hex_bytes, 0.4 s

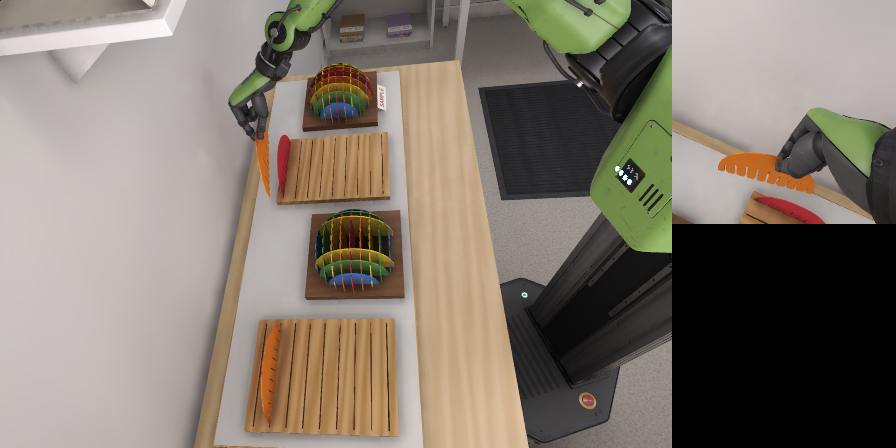R -264 605 623, -4 96 -29, -100 -3 4, 0, tips 15 40 125, 17 53 126, 6 45 67, -11 42 59. Base. Camera 843, -13 84 53, 99 15 0

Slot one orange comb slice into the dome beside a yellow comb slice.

800800800800800800FFF8008008008008008008008008008008008008008009C2
